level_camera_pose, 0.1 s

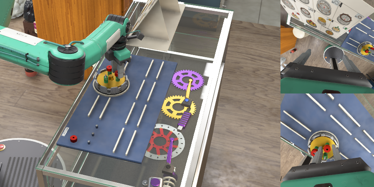R -65 1090 1405, 0 100 0, 56 0 -83, 33. L -61 865 1791, 0 100 0, 0 0 -100, 110. Base. Camera 1170, 1 65 76, 100 -2 0
R484772601500600500556500417033 L485716698500600500500500400110 B500500500

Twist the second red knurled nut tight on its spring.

R484772601500600500571500429000
